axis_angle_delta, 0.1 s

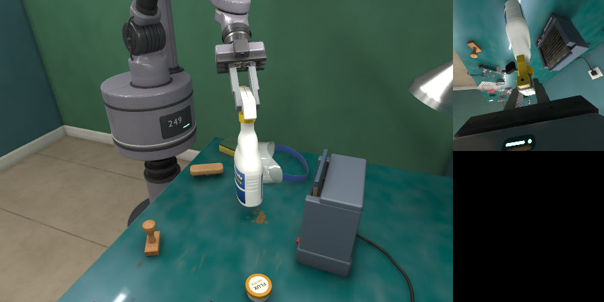R 618 -149 304, 59 -50 -63, 66 75 2, 27. Camera 1018 -638 556, -60 62 -51, 74 68 -4

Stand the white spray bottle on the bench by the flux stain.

position: -0.4 -0.4 -2.5; rotation: -0.01 0.96 -0.27 1.3; gripper: 0.0
